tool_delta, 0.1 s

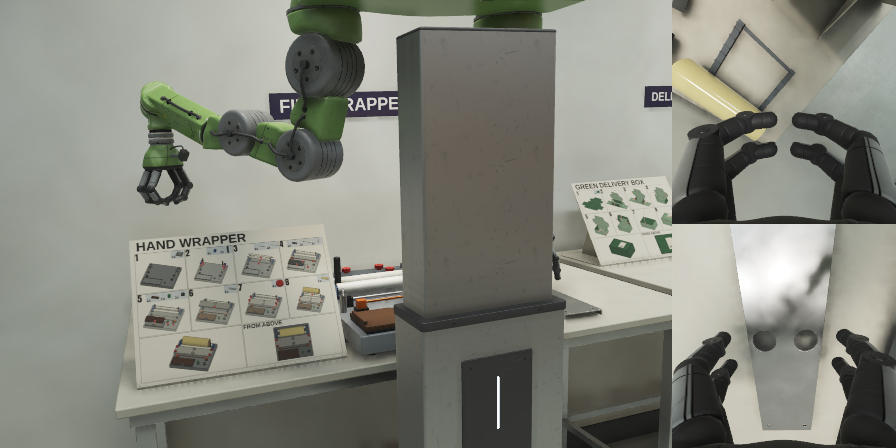R 532 410 1517, 0 100 0, -97 0 -26, 119, tips 19 -68 147, 18 67 147, -18 67 147, -18 -67 147. L -424 150 1367, 0 100 0, -60 0 -80, 14, tips 18 15 131, 18 -15 131, -18 -15 130, -18 15 131. Base. Camera 462, -1 15 99, 100 4 0

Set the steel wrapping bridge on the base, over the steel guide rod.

R499501509500500500501t500500500i500501500m500501500r500499500 Lt500500500i500500500m500500500r500500500 B500500500
